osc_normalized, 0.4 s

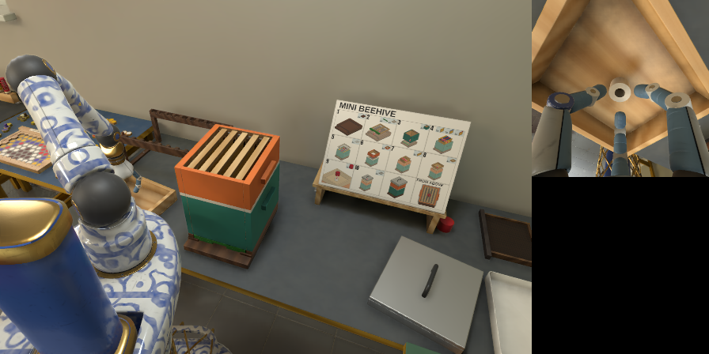R 468 156 62, 1 0 -100, -25 -97 0, 45, tips 0 -30 147, 26 15 146, -27 15 147. Base. Camera -477 -335 884, 78 -1 -62, -1 -100 0

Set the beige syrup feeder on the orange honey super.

[-0.007, 0.000, -0.147, 0.000, 0.010, 0.000, 0.37, 0.000, 0.000, 0.000, 0.000, 0.000, 0.000, 0.000, 0.000, 0.000, 0.000, 0.000, 0.000]
